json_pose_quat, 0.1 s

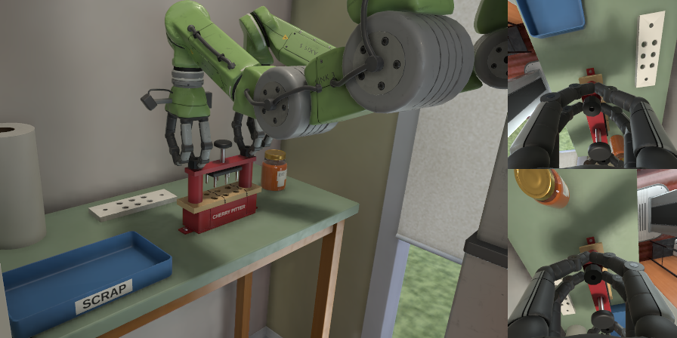R 458 -27 965, 0 0 -100, -98 21 0, 0, tips 18 -8 143, 18 2 140, -18 20 146, -18 -19 146. L 467 151 965, 0 0 -100, 98 -21 0, 0, tips 18 8 142, 18 -3 141, -18 -20 146, -18 19 146. Base. Camera -201 660 1246, 65 -68 -33, -71 -70 6
{"right": {"position": [0.458, -0.027, 0.965], "rotation": [0.002, 0.629, -0.777, -0.001], "gripper": 0.000, "thumb": [0.018, -0.008, 0.143], "index": [0.018, 0.002, 0.140], "middle": [-0.018, 0.020, 0.146], "ring": [-0.018, -0.019, 0.146]}, "left": {"position": [0.467, 0.151, 0.965], "rotation": [0.001, 0.779, 0.627, 0.001], "gripper": 0.000, "thumb": [0.018, 0.008, 0.142], "index": [0.018, -0.003, 0.141], "middle": [-0.018, -0.020, 0.146], "ring": [-0.018, 0.019, 0.146]}, "base": [0.000, 0.000, 0.000]}

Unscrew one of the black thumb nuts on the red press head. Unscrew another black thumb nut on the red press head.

{"right": {"position": [0.468, -0.028, 0.966], "rotation": [0.000, 0.814, -0.581, 0.000], "thumb": [0.018, -0.011, 0.144], "index": [0.018, 0.006, 0.142], "middle": [-0.018, 0.005, 0.141], "ring": [-0.018, -0.006, 0.142]}, "left": {"position": [0.458, 0.150, 0.966], "rotation": [0.001, 0.583, 0.812, 0.000], "thumb": [0.018, 0.010, 0.143], "index": [0.018, -0.006, 0.142], "middle": [-0.018, -0.005, 0.141], "ring": [-0.018, 0.006, 0.141]}}
